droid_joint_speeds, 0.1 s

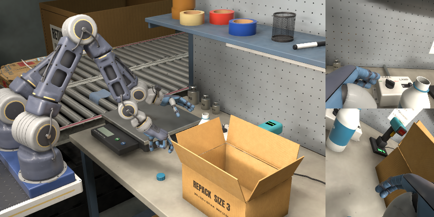R joints -15 32 -26 135 23 -18 21, 630 -235 130, 9 7 -99, 69 -73 2, 56, tips 13 5 105, 20 73 105, 5 74 105, -8 34 55. L joints 1 54 20 92 -33 -27 73, 854 -114 180, 19 -82 -54, -98 -21 -2, 81, tips 13 10 103, 18 -89 104, 3 -89 105, -11 -90 102. Torso joints 633. Camera -156 -1332 903, 54 74 -41, 80 -60 -4

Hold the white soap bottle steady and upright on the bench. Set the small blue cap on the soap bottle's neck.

[-0.12, 0.29, -0.05, -0.08, 0.05, 0.01, -0.13, 0.30, 0.000, 0.000, 0.000, 0.000, 0.000, 0.000, 0.000, 0.000, 0.000, 0.000, 0.000, 0.000, 0.13, 0.30, 0.20, -0.33, -0.43, 0.17, 0.14, 0.00, 0.000, 0.000, 0.000, 0.000, 0.000, 0.000, 0.000, 0.000, 0.000, 0.000, 0.000, 0.000, 0.001]
